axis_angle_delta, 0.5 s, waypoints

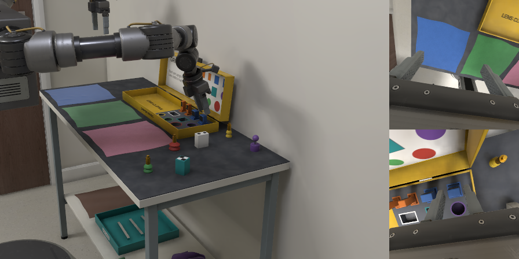R 693 -249 878, 34 -2 -94, -5 -100 0, 36. L 541 330 1093, 0 0 -100, 0 -100 0, 110. Base. Camera -215 -1605 1436, 50 78 -36, 85 -53 2

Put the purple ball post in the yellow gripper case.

right position: 1.2 -17.4 1.4; rotation: -0.03 -1.00 0.00 4.8; gripper: 3.9
left position: 0.0 0.0 0.0
base: 0.0 0.0 0.0
